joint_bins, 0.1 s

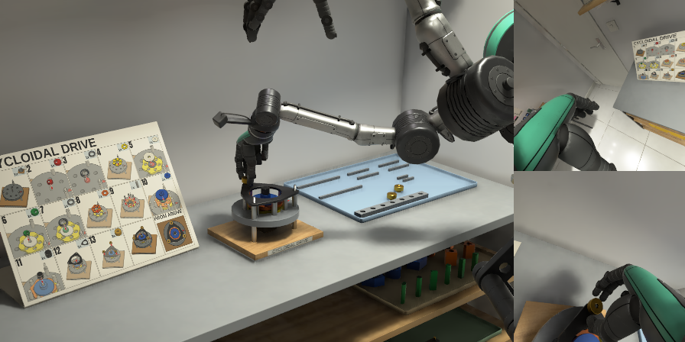R joints 44 12 -8 67 -22 -96 71, 599 -371 931, 1 0 -100, 25 -97 1, 30, tips 15 24 124, 24 69 125, 6 69 126, -10 40 66, -21 39 59. L joints 98 27 -38 79 52 -115 30, 540 188 1366, 0 1 -100, -100 0 0, 96, tips 15 12 123, 21 -106 124, 4 -106 125, -13 -107 122, -28 -104 102. Torso joints 329. Base. Camera 624 1385 1572, -2 -94 -34, -100 3 0

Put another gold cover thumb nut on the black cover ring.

126 130 129 136 129 124 125 87 128 127 129 128 129 128 128 129 128 128 128 128 128 128 128 128 128 128 128 128 128 128 255 128 128 128 128 128 128 128 128 128 128 128 128 128 128 128 128 128 128 128
